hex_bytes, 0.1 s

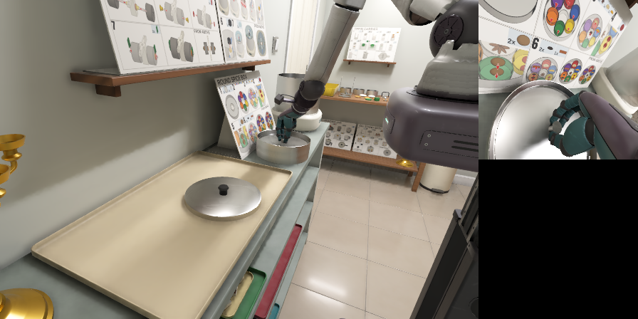R 186 335 987, 0 100 -1, -34 1 94, 11, tips 15 33 124, 25 59 125, 6 60 125, -10 43 56, -22 42 51. Base. Camera 400, 2 40 92, 100 -4 0

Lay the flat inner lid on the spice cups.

800800800800800800FE87EE77E83980683D81880783281F800800800800800800800800800
